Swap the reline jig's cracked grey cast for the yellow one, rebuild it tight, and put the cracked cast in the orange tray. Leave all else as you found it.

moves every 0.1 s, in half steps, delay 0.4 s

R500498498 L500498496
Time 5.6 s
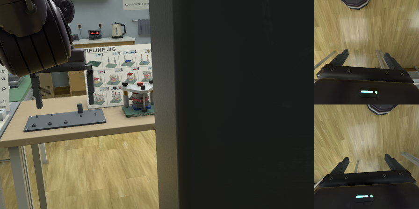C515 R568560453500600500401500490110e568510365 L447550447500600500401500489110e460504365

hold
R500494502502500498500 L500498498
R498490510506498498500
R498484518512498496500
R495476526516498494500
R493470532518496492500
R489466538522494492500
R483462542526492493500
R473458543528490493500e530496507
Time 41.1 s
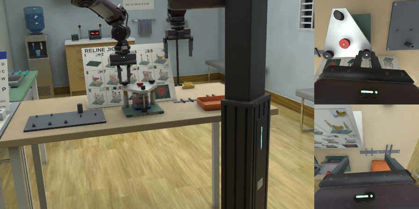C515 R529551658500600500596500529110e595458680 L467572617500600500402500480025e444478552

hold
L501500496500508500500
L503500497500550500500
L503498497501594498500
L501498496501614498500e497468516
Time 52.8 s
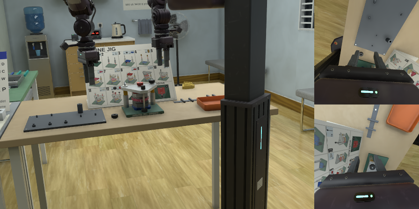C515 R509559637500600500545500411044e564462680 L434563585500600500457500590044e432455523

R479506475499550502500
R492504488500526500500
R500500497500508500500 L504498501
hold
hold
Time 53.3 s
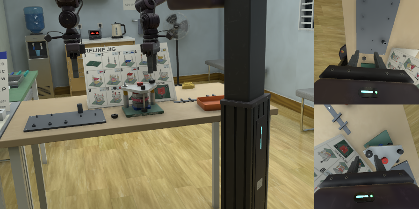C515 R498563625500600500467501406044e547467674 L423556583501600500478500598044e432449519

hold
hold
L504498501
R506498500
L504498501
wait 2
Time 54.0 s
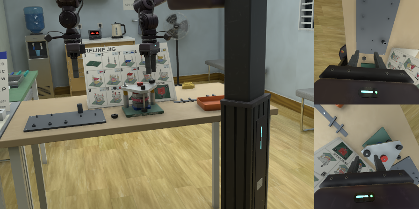C515 R497563624500600500460500408044e545469673 L424556583501600500478500597044e432449519

hold
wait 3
R501522498
R500544497499500502500
R500548497
R501538498
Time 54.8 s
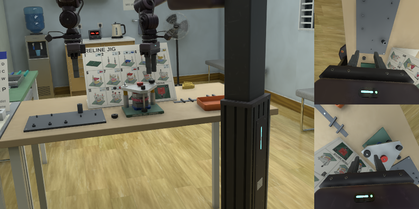C515 R497563624500600500460500408044e546469673 L424556584501600500478500597044e432449520

R503522500
hold
hold
R503498500500500500473
hold
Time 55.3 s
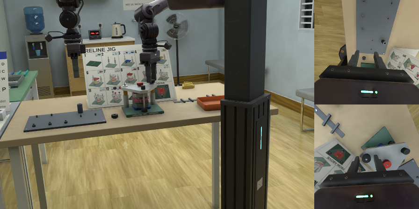C515 R497573624500600500460500408044e545474671 L424556584501600500478500597044e432449520

hold
hold
hold
hold
hold
hold
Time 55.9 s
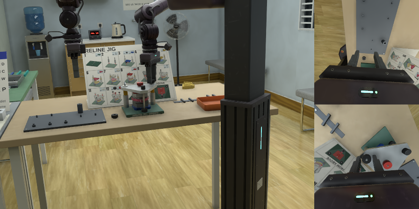C515 R497573624500600500460500408029e545475671 L424556584501600500478500597044e432449520

R501498498500450500500e489482501
R501498498500400500500
R501498498502384501500
R503498500500384503500e481468497
R503498500499384502500
R503498500500384500500
R503498500502384501500e475468489
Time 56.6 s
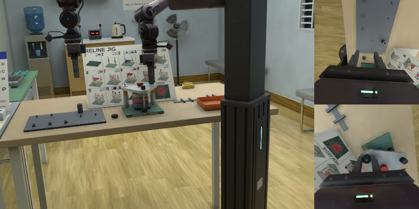C515 R497573624500600500496500400026e543472671 L424556584501600500478500597044e432449520

R503498500500384500500
R502498501500382500500
R502498501502384501500
R502498501502384501500e486486491
R502498501500384500500e497500497
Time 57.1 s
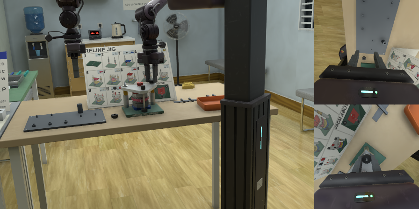C515 R497573624500600500588500453026e538463670 L424556584501600500478500597044e432449520

R500498500499384502500e503502503
R500498500500384503500e498498499
R500498500500384503500e502500501
R500498500499384502500e502498501
R500498500500382500500e498502499
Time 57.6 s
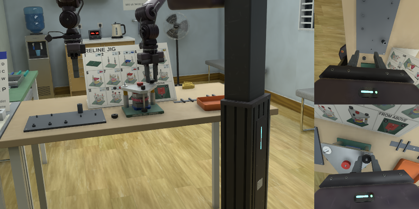C515 R497573624500600500581500559026e535457668 L424556584501600500478500597044e432449520

R500498500499384502500e503502503
R500498500499384502500e502498501
R501498498500384500500e497500497
R501498498500384500500e500502500
R501498498499392502510e498496499
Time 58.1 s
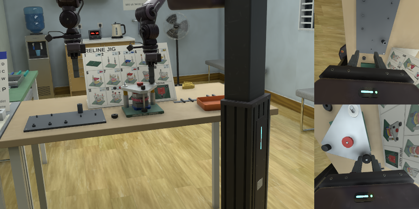C515 R497573624500600500481500598026e534457668 L424556584501600500478500597044e432449520

R501498498499432502508
hold
hold
R501498498500500500500
hold
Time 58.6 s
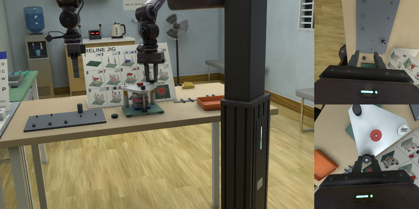C515 R497573624500600500404500529026e534457668 L424556584501600500478500597044e432449520

R503500500500508500500
R504500501500550500500
R504498501500594500500
R503498500500614500500
R503500500500616500500
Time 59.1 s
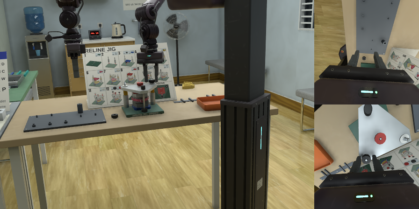C515 R496573624500600500402500519034e534456668 L424556584501600500478500597044e432449520

R503500500500616500500
R503498500500616500500
R503498500500616500500
R501500498500616500500
R503500500500616500500e513524500
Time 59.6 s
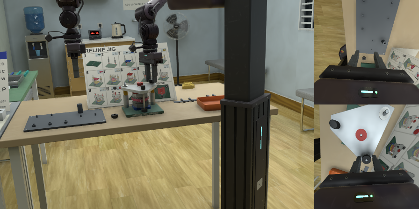C515 R496573624500600500447500585034e539463670 L424556584501600500478500597044e432449520

R503500500500616500500
R501498498500616500500
R503498500500616500500
R503500500501616498500
R503500500501616498500e504516495
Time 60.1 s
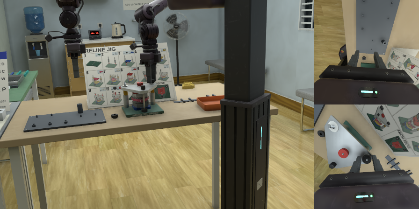C515 R497573624500600499553501585034e544472671 L424556584501600500478500597044e432449520

R501500498500618500500e498500499
R503500500500616500500e500500500
R503498500500616500500e497498500
R503498500500616500500e497500500
R501498498500616500500e497498500
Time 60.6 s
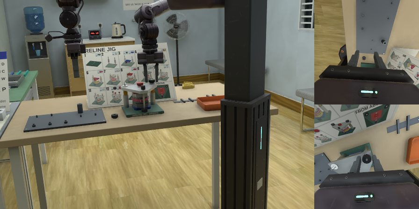C515 R496573624500600500599500489034e548479671 L424556584501600500478500597044e432449520

R503498500500616500500e498500499
R503498500500616500500e500500500
R503500500500608500483
R503500500500568500500e501506498
hold
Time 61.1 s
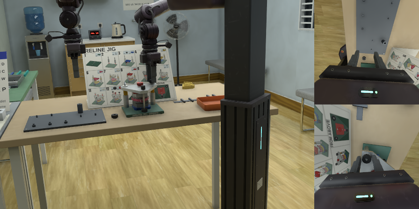C515 R496573624500600500533500406034e548479671 L424556584501600500478500597044e432449520

hold
hold
hold
hold
hold
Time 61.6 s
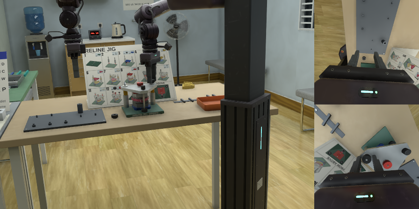C515 R497573624500600500460500408030e548480671 L424556584501600500478500597044e432449520

R501498498500450500500
R501498498500402500500
R501498498500386500500e485474503
R501498498500384500500
R501498498500384500500e483472501
R503498500500382500500
R503498500500384500500e480468499
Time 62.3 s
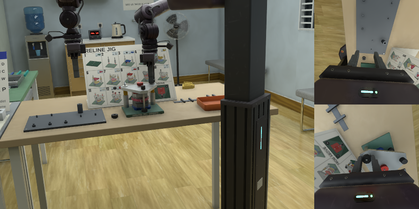C515 R497573624500600500496500400027e547478671 L424556584501600500478500597044e432449520

R501498498500384500500
R501498498500384500500
R501498498500384500500e480466496
R501498498500382500500
R500498500500384500500
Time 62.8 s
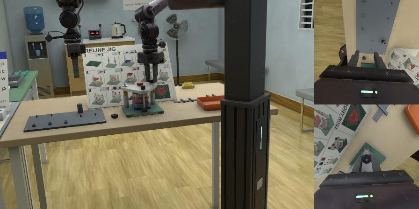C515 R497573624500600500588500453027e542470671 L424556584501600500478500597044e432449520

R500498500499384502500e479466490
R500498500499384502500
R501498498502384501500e490488494
R501498498499384502500e505502504
R500498500499384502500e498496499
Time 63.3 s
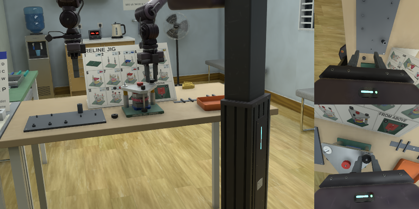C515 R497573624500600500581500559027e537461669 L424556584501600500478500597044e432449520

R501498498502384501500e495500496
R501498498500384500500e505506504
R500498500499384502500e504506501
R501498498499382502500e500498500
R501498498500392500510e497494500
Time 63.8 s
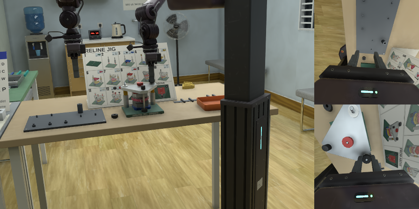C515 R497573624500600500482500598027e534456668 L424556584501600500478500597044e432449520

R501498498500434500507
R501498498499478502500
R501498498499496502500
hold
hold
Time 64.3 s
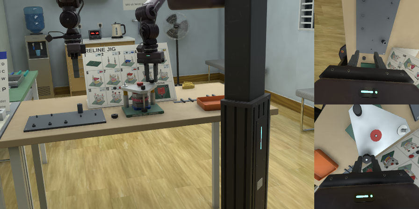C515 R497573624500600500404500529027e534457668 L424556584501600500478500597044e432449520

R504500501500508500500
R503500500500550500500
R503498500500596500500
R504498501500614500500
R503500500500616500500
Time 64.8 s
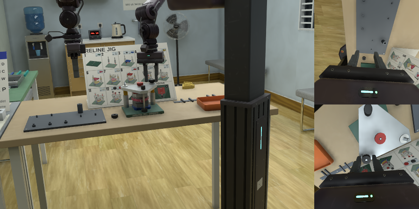C515 R496572624500600500402500519034e534456668 L424556584501600500478500597044e432449520

R503500500500616500500
R503500500500616500500
R503500500500616500500
R503498500500616500500
R502498501500616500500
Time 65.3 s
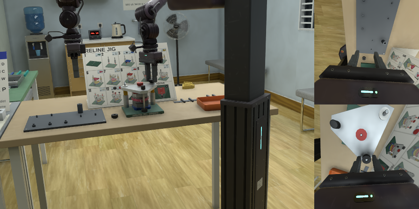C515 R496572624500600500447500585034e539464670 L424556584501600500478500597044e432449520

R501500498500616500500e510524498
R503500500500616500500
R501498498500616500500
R503498500500616500500
R503500500500616500500e500506497
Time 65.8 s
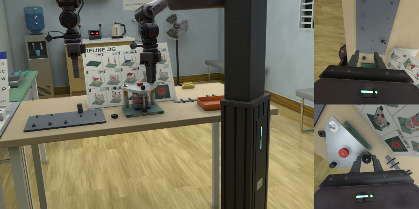C515 R496572624500600500553501585034e545473671 L424556584501600500478500597044e432449520

R503500500500616500500
R501498498500616500500e497500497
R503500500498616499500e496496499
R502498501500616500500e496496499
R503498500500616500500e498502499
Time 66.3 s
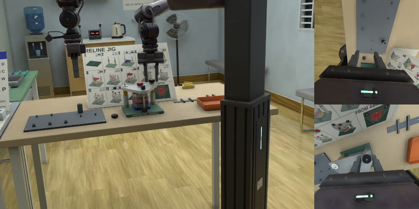C515 R497573624500600500599500489034e548478671 L424556584501600500478500597044e432449520

R501498498500616500500e496498499
R504500498500616500500e498502499
R503500500500608500483
R503500500500568500500
hold
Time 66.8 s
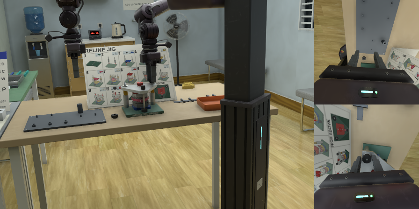C515 R496572624500600500533500406034e548478671 L424556584501600500478500597044e432449520

R503498500
R503498500500500500500
hold
hold
hold
